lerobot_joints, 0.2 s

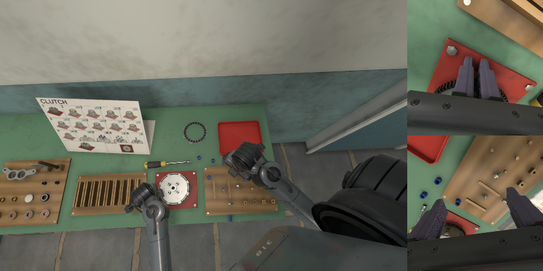R joints -35 4 -6 135 -2 -100 -90, 230 -221 932, 0 0 -100, -99 -15 0, 94. L joints -5 -2 -26 87 30 -82 -113, 367 102 782, 0 0 -100, 95 -32 0, 12. Torso joints 559. Base. Head -39 69. Camera 203 -36 1667, 28 -23 -93, -64 -77 0
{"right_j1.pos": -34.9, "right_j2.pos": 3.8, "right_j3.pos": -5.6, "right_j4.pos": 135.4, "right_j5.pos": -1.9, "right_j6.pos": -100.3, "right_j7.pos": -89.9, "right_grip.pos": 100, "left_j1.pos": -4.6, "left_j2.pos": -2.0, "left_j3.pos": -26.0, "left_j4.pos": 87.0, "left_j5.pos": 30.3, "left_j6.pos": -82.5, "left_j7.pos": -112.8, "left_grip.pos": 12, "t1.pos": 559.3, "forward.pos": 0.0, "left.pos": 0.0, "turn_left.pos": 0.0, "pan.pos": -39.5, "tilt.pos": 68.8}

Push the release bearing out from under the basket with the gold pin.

{"right_j1.pos": -34.9, "right_j2.pos": 3.8, "right_j3.pos": -5.6, "right_j4.pos": 135.4, "right_j5.pos": -1.9, "right_j6.pos": -100.3, "right_j7.pos": -89.9, "right_grip.pos": 100, "left_j1.pos": -3.9, "left_j2.pos": -2.1, "left_j3.pos": -25.7, "left_j4.pos": 86.3, "left_j5.pos": 28.8, "left_j6.pos": -82.5, "left_j7.pos": -113.9, "left_grip.pos": 0, "t1.pos": 559.3, "forward.pos": 0.0, "left.pos": 0.0, "turn_left.pos": 0.0, "pan.pos": -39.5, "tilt.pos": 68.8}
